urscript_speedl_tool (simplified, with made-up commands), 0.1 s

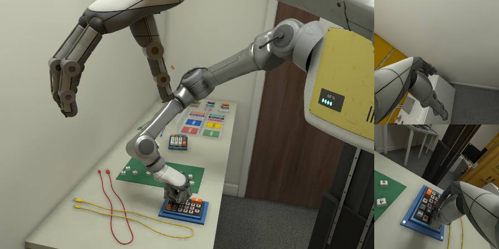R 10 659 868, 6 100 6, 96 -4 -28, 3, tips 17 37 122, 19 64 125, 7 48 68, -11 46 60. L -75 120 362, 0 100 0, 87 0 49, 104, tips 9 10 133, 25 -112 135, 6 -113 135, -11 -113 131. Base. Camera 697, 3 39 92, 100 -7 0

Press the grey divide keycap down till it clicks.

right: speedl(in_tool([-0.012, 0.059, 0.001, -0.33, -0.32, -0.04]), a=5)
right: rq_move(231)
right: set_thumb([-0.001, -0.025, 0.000])
right: set_index([0.000, 0.025, 0.001])
right: set_middle([0.000, -0.010, 0.040])
right: set_ring([0.000, -0.010, 0.030])
left: speedl(in_tool([0.000, 0.000, 0.000, 0.00, 0.00, 0.00]), a=5)
left: rq_move(0)
left: set_thumb([0.000, 0.000, 0.000])
left: set_index([0.000, 0.000, 0.000])
left: set_middle([0.000, 0.000, 0.000])
left: set_ring([0.000, 0.000, 0.000])
set_base([0.000, 0.000, 0.00])
